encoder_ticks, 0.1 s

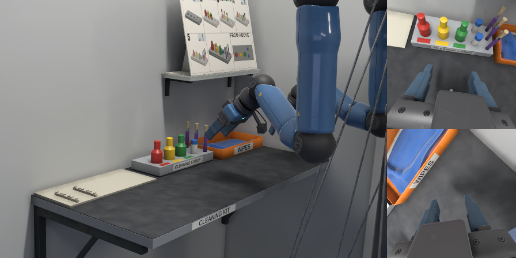R joints 13 -13 126 5 -89 23, 428 -273 97, 42 0 -91, -52 -82 -24, 50. L joints -32 -15 129 -22 -76 30, 445 82 143, 68 -1 -73, -1 -100 0, 70. Torso joints 687. Base. Camera -567 1476 517, 61 -77 -21, -78 -63 5
2195,1898,3484,2110,1039,2314,50,1684,1883,3511,1803,1179,2385,70,687,0,0,2048

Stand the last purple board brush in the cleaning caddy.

2195,1899,3484,2110,1038,2314,50,1696,1882,3519,1816,1164,2368,70,687,0,0,2048
